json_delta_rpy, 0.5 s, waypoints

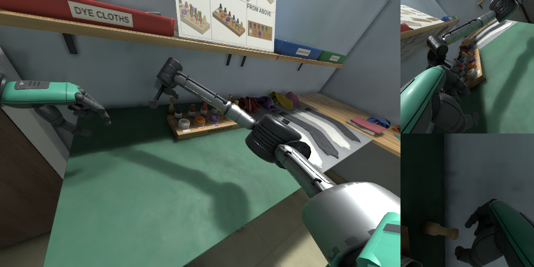R 805 -225 834, 38 -63 -68, 86 52 0, 23, tips 15 21 124, 15 74 125, 7 43 74, -10 40 66, -22 39 60. L 581 35 867, 5 -43 -90, -11 89 -43, 21, tips 15 -22 124, 15 -71 125, 6 -44 75, -10 -40 66, -22 -39 59. Base. Head -28 20. Camera 248 -44 1103, 64 -44 -63, -44 -88 17

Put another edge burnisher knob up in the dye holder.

{"right": {"position": {"x": 1.3, "y": 0.6, "z": -20.5}, "rotation": {"roll": 0.0, "pitch": -0.1, "yaw": 0.6}, "thumb": {"thumb_x": 0.1, "thumb_y": -0.2, "thumb_z": 0.0}, "middle": {"middle_x": 0.0, "middle_y": 0.0, "middle_z": 0.1}, "ring": {"ring_x": 0.0, "ring_y": 0.0, "ring_z": 0.2}, "little": {"little_x": 0.4, "little_y": 0.1, "little_z": -0.7}}, "left": {"position": {"x": -0.2, "y": -0.1, "z": 0.1}, "rotation": {"roll": -0.1, "pitch": 0.1, "yaw": 0.0}, "grip": 0.22, "thumb": {"thumb_x": 0.1, "thumb_y": -0.6, "thumb_z": 0.0}, "index": {"index_x": -0.1, "index_y": 0.2, "index_z": 0.0}, "middle": {"middle_x": 0.0, "middle_y": 0.1, "middle_z": 0.0}, "ring": {"ring_x": -0.1, "ring_y": 0.0, "ring_z": 0.1}, "little": {"little_x": 0.2, "little_y": -0.5, "little_z": -0.2}}, "head": {"pan": 0.1, "tilt": 0.0}}
